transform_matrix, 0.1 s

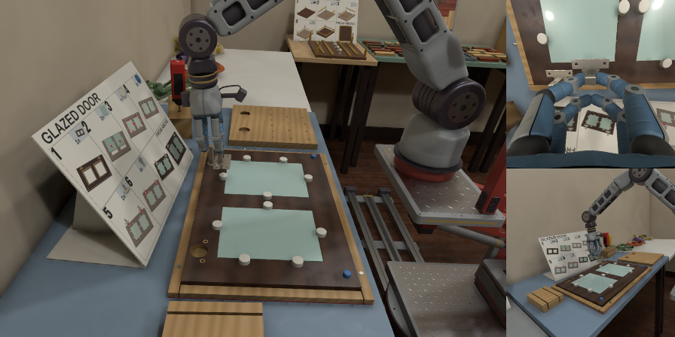R 873 104 938, -11 -1 -99, 0 100 -1, 10, tips 18 -13 146, 18 13 147, -18 6 144, -18 -4 144. Base. Camera 800 875 1356, -3 -85 -53, -100 0 5
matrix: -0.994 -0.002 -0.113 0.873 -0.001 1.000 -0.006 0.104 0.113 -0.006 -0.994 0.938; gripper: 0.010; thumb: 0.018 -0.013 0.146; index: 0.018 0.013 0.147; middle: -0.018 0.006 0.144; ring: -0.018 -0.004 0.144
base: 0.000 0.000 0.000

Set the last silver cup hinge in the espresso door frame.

matrix: -0.994 -0.002 -0.112 0.879 -0.002 1.000 -0.002 0.161 0.112 -0.001 -0.994 0.939; gripper: 0.000; thumb: 0.018 0.002 0.139; index: 0.018 -0.010 0.135; middle: -0.018 -0.008 0.137; ring: -0.018 0.010 0.137
